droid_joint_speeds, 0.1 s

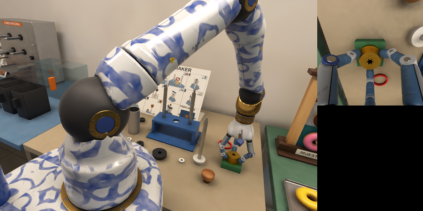R joints 36 50 5 96 -7 35 -86, 474 -261 49, -1 0 -100, 51 86 -1, 47, tips 0 -31 147, 27 16 147, -28 16 147. Torso joints 579. Base. Camera -162 -204 511, 83 34 -44, 40 -91 5

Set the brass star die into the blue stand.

[0.00, 0.00, 0.00, 0.00, 0.00, 0.00, 0.00, 0.79, 0.000, -0.034, -0.009, -0.017, -0.010, 0.000, 0.017, -0.019, 0.000, 0.000, 0.000, 0.000, 0.00]
